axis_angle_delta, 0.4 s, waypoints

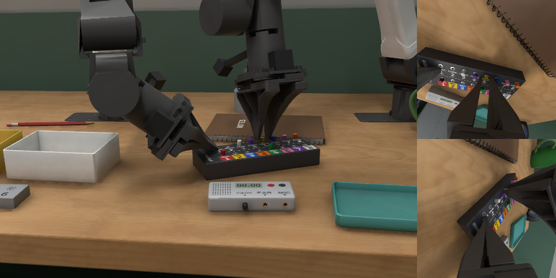R 347 -71 35, -16 77 -62, -12 61 79, 0. L 305 4 42, 25 11 -96, -44 90 -1, 15. Camera 1034 -13 263, -95 -9 -30, -8 100 -2

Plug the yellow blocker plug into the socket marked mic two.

right position: 0.0 0.0 0.0
left position: 0.1 0.0 0.0; rotation: -0.12 -0.27 0.96 1.3; gripper: 0.0
